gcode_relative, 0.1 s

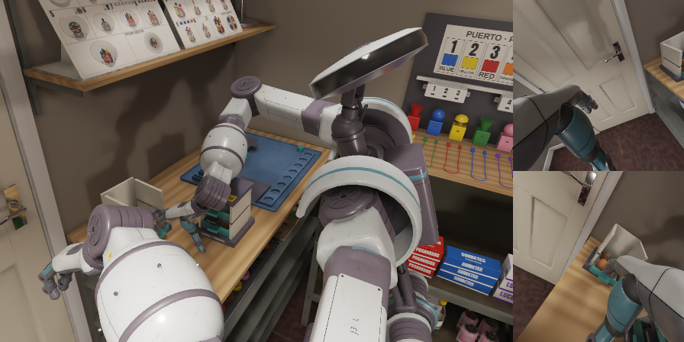R 578 -19 89, 1 0 -100, 97 -26 1, 119, tips 22 -32 141, 30 147 141, 6 149 143. L 547 417 305, 1 0 -100, -100 -1 -1, 119, tips 22 14 152, 30 -130 154, 6 -130 154. Base. Camera 99 837 931, 23 -83 -51, -95 -29 5

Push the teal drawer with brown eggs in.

T1 G91 G1 X-1.5 Y0.4 Z-11.0
